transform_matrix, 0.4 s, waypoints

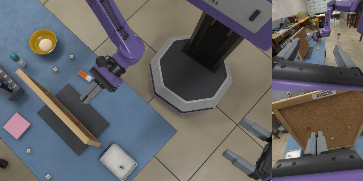R 587 -210 1005, 95 -14 -29, -16 -99 -2, 6. L 452 201 1177, 1 -100 -7, -95 1 -32, 94. Camera 639 18 1871, -19 -13 -97, -59 80 1
right matrix: 0.280 -0.155 0.947 0.587 -0.063 -0.988 -0.143 -0.210 0.958 -0.019 -0.286 1.005; gripper: 0.006
left matrix: -0.323 -0.946 0.011 0.452 -0.070 0.012 -0.997 0.201 0.944 -0.323 -0.070 1.177; gripper: 0.094

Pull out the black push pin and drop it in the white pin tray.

right matrix: 0.485 -0.198 0.852 0.603 -0.125 -0.980 -0.156 -0.054 0.866 -0.031 -0.500 0.922; gripper: 0.000
left matrix: -0.324 -0.946 0.011 0.452 -0.070 0.012 -0.997 0.200 0.944 -0.324 -0.070 1.177
